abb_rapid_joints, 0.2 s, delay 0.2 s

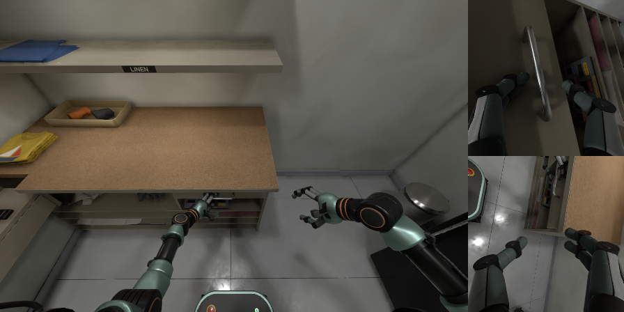R joints -20 48 132 56 -63 9, 410 -234 892, 44 44 -79, 80 21 56, 59, tips 0 -39 145, 12 37 146, -12 38 146. L joints 5 -3 57 77 -26 -95, 566 103 650, 74 -46 -49, -41 26 -87, 60, tips 0 35 146, 12 -34 147, -12 -50 147. Torso joints 706. Base. Head 0 48. Camera 130 -1 1466, 67 0 -74, 0 -100 0
T_ROB_R: MoveAbsJ [-19.8,48.4,132.1,55.6,-62.8,8.7], vmax, fine, tool0;
T_ROB_R: g_MoveTo 59.1;
T_ROB_R: Set_thumb [0.0,-38.7,145.5];
T_ROB_R: Set_index [11.5,37.4,146.4];
T_ROB_R: Set_middle [-11.5,37.6,146.3];
T_ROB_L: MoveAbsJ [4.9,-2.8,57.1,76.9,-26.5,-94.8], vmax, fine, tool0;
T_ROB_L: g_MoveTo 59.6;
T_ROB_L: Set_thumb [0.0,35.1,145.7];
T_ROB_L: Set_index [11.5,-33.6,146.6];
T_ROB_L: Set_middle [-11.5,-49.7,147.4];
Set_torso [705.5];
Set_base [0.0,0.0,0.0];
Set_head [0.0,48.0];

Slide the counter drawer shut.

T_ROB_R: MoveAbsJ [-19.9,48.5,132.2,55.6,-62.6,8.9], vmax, fine, tool0;
T_ROB_R: g_MoveTo 59.7;
T_ROB_R: Set_thumb [0.0,-38.3,145.5];
T_ROB_R: Set_index [11.5,36.9,146.4];
T_ROB_R: Set_middle [-11.5,37.3,146.3];
T_ROB_L: MoveAbsJ [1.3,-1.9,63.7,72.3,-27.7,-88.8], vmax, fine, tool0;
T_ROB_L: g_MoveTo 63.3;
T_ROB_L: Set_thumb [0.0,35.2,145.6];
T_ROB_L: Set_index [11.5,-34.0,146.6];
T_ROB_L: Set_middle [-11.5,-54.6,147.4];
Set_base [-0.1,0.0,0.0];
